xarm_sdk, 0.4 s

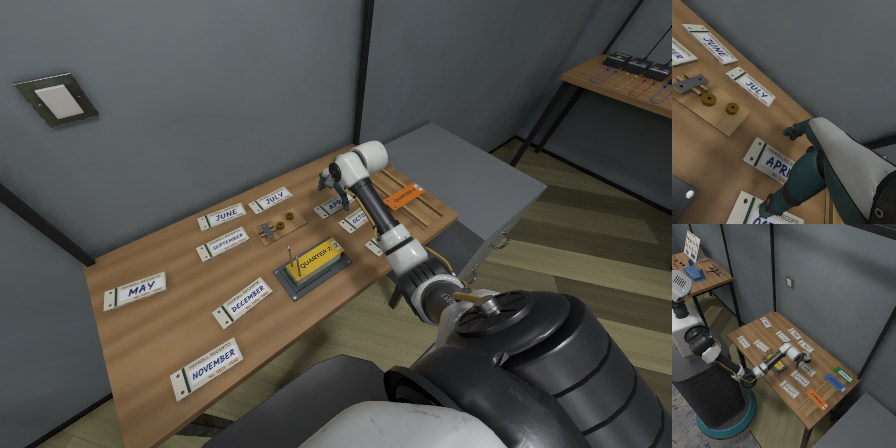R 568 -375 78, 0 -1 -100, 99 11 0, 96, tips 15 -12 123, 23 104 125, 6 106 126, -10 40 66, -21 39 61. Base. Head -34 49. Camera 89 -39 659, 51 -38 -77, -56 -83 3
arm.set_servo_cartesian([568.2, -375.0, 78.4, -180.0, 0.8, 96.3])
arm.set_gripper_position(850)
arm.move_thumb(14.6, -12.0, 122.9)
arm.move_index(23.2, 103.9, 124.9)
arm.move_middle(6.2, 105.6, 125.7)
arm.move_ring(-10.2, 39.9, 66.2)
arm.move_little(-21.1, 38.6, 61.3)
base.move(0.0, 0.0, 0.0)
head.move(-34.3, 48.6)

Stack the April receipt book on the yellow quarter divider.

arm.set_servo_cartesian([588.2, -397.3, 51.2, -180.2, 0.4, 96.4])
arm.set_gripper_position(619)
arm.move_thumb(14.7, 6.8, 124.6)
arm.move_index(23.2, 91.9, 125.9)
arm.move_middle(6.1, 88.0, 125.7)
arm.move_ring(-10.2, 39.9, 66.7)
arm.move_little(-21.3, 39.4, 59.9)
head.move(-34.2, 48.6)
